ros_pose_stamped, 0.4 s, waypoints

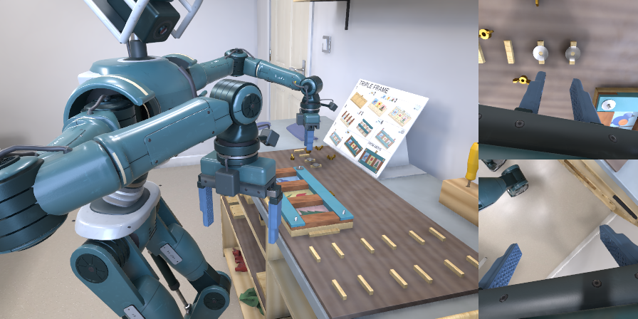R 299 -331 194, 0 1 -100, 94 -34 0, 110. L 459 386 91, 0 0 -100, 12 -99 0, 36. Base. Camera 368 -844 515, -12 92 -36, 99 12 -2
right_pose: {position: {x: 0.2993, y: -0.3306, z: 0.1938}, orientation: {x: -0.820, y: -0.573, z: -0.001, w: 0.002}}
right_gripper: {position: 0.1100}
left_pose: {position: {x: 0.4586, y: 0.3865, z: 0.0907}, orientation: {x: 0.998, y: 0.060, z: -0.002, w: 0.001}}
left_gripper: {position: 0.0356}
base: {forward: 0.0000, left: 0.0000, turn_left: 0.000}

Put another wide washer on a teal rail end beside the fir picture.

right_pose: {position: {x: 0.2995, y: -0.3306, z: 0.1941}, orientation: {x: -0.820, y: -0.573, z: 0.001, w: 0.003}}
left_pose: {position: {x: 0.4697, y: 0.4225, z: 0.0679}, orientation: {x: 0.998, y: 0.064, z: 0.000, w: -0.001}}
